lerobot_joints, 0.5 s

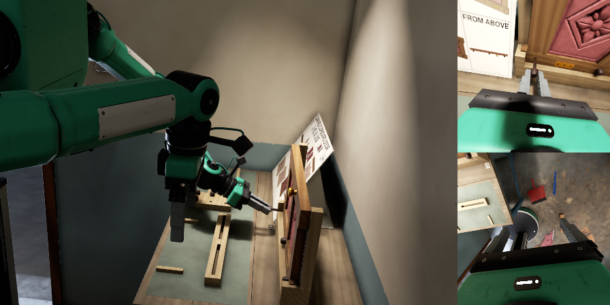R joints 83 64 -86 122 -94 89 -122, 480 -300 1138, 0 0 -100, 0 -100 0, 110. L joints 36 46 -79 94 -28 -48 -78, 642 263 879, 90 -1 -44, 0 -100 1, 15. Torso joints 817. Base. Camera 585 -981 1519, -5 93 -35, 99 8 7
{"right_j1.pos": 82.6, "right_j2.pos": 64.2, "right_j3.pos": -86.1, "right_j4.pos": 121.9, "right_j5.pos": -94.2, "right_j6.pos": 89.4, "right_j7.pos": -122.3, "right_grip.pos": 100, "left_j1.pos": 35.9, "left_j2.pos": 45.5, "left_j3.pos": -79.2, "left_j4.pos": 93.6, "left_j5.pos": -27.6, "left_j6.pos": -47.8, "left_j7.pos": -78.4, "left_grip.pos": 13, "t1.pos": 817.0, "forward.pos": 0.0, "left.pos": 0.0, "turn_left.pos": 0.0}

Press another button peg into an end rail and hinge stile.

{"right_j1.pos": 82.6, "right_j2.pos": 64.2, "right_j3.pos": -86.1, "right_j4.pos": 121.9, "right_j5.pos": -94.2, "right_j6.pos": 89.4, "right_j7.pos": -122.3, "right_grip.pos": 100, "left_j1.pos": 35.5, "left_j2.pos": 44.9, "left_j3.pos": -79.0, "left_j4.pos": 92.5, "left_j5.pos": -29.8, "left_j6.pos": -47.5, "left_j7.pos": -77.5, "left_grip.pos": 0, "t1.pos": 817.0, "forward.pos": 0.0, "left.pos": 0.0, "turn_left.pos": 0.0}
